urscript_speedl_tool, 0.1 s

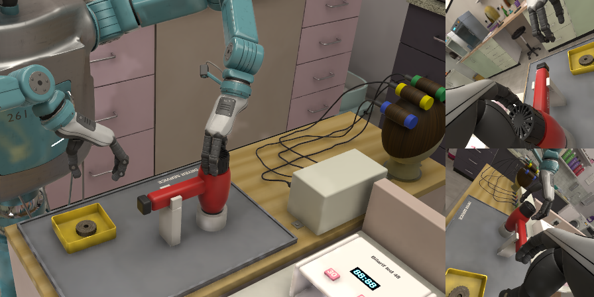R -204 664 929, 0 100 0, 99 0 13, 59, tips 15 10 124, 21 84 126, 4 84 125. L 33 671 1012, 0 100 1, 29 -1 96, 71, tips 15 -4 124, 21 -89 125, 4 -90 125. Base. Camera 855, 4 54 84, 100 -7 0

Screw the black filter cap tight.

speedl(in_tool([0.000, 0.000, 0.000, 0.00, 0.00, 0.00]), a=5) # right
rq_move(98) # right
set_thumb([0.000, 0.000, 0.000]) # right
set_index([0.000, 0.000, 0.000]) # right
set_middle([0.000, 0.000, 0.000]) # right
speedl(in_tool([0.000, 0.002, -0.003, -0.05, 0.01, -1.31]), a=5) # left
rq_move(67) # left
set_thumb([0.000, 0.000, 0.000]) # left
set_index([0.000, 0.000, 0.000]) # left
set_middle([0.000, 0.000, 0.000]) # left
set_base([0.000, 0.000, 0.00])
